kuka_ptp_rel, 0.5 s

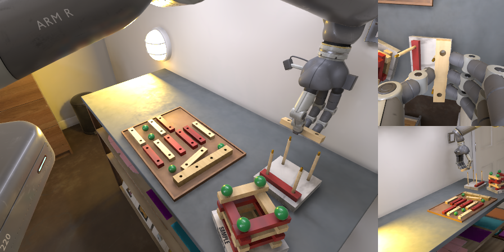R joints -20 68 -8 42 -23 96 -40, 736 203 170, -17 -7 -98, 89 43 -18, 17, tips 0 -21 175, 30 20 178, 0 20 178, -30 19 178. Torso joints 848. Base. Camera 366 -195 531, 12 79 -60, 98 -20 -6

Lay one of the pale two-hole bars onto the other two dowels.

PTP_REL {A1 0.92, A2 2.72, A3 -0.35, A4 -4.15, A5 -0.89, A6 2.32, A7 -1.63}
GRIP(2.6)
